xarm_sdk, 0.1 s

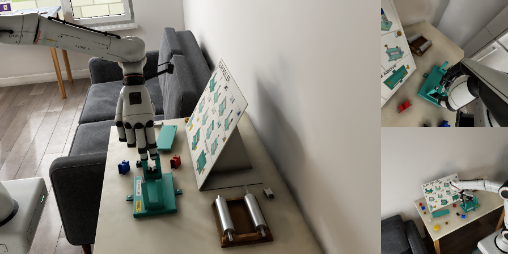R 543 68 116, 0 4 -100, -3 -100 -4, 32, tips 21 40 177, 34 93 178, 9 93 178, -14 57 93, -30 56 84. Base. Camera 596 -1030 730, 6 89 -45, 99 -11 -8
arm.set_servo_cartesian([542.7, 68.2, 115.7, -177.7, 0.0, -1.6])
arm.set_gripper_position(198)
arm.move_thumb(21.1, 39.9, 176.9)
arm.move_index(33.7, 92.9, 178.3)
arm.move_middle(8.6, 93.1, 178.1)
arm.move_ring(-13.8, 57.2, 93.4)
arm.move_little(-30.2, 55.7, 84.4)
base.move(0.0, 0.0, 0.0)

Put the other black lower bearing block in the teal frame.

arm.set_servo_cartesian([536.2, 86.4, 142.6, -178.5, 0.2, -2.3])
arm.move_thumb(21.2, 40.0, 177.0)
arm.move_index(33.6, 93.0, 178.3)
arm.move_middle(8.6, 93.0, 178.2)
arm.move_ring(-13.9, 57.3, 93.4)
arm.move_little(-30.2, 56.1, 84.2)
base.move(-0.1, -0.1, 0.0)
